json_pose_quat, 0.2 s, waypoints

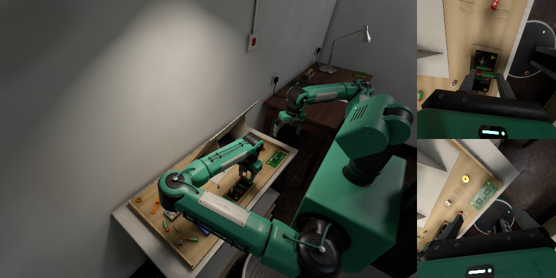R 355 -330 196, 1 0 -100, -69 -73 -1, 110. L 404 -42 96, 1 0 -100, -100 5 -1, 48. Camera 137 567 882, 47 -59 -65, -79 -62 -1
{"right": {"position": [0.355, -0.330, 0.196], "rotation": [0.003, -0.930, 0.369, -0.003], "gripper": 0.110}, "left": {"position": [0.404, -0.042, 0.096], "rotation": [0.003, -0.688, 0.725, -0.001], "gripper": 0.048}}

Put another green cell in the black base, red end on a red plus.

{"left": {"position": [0.408, -0.049, 0.070], "rotation": [0.004, -0.688, 0.726, -0.002], "gripper": 0.043}}
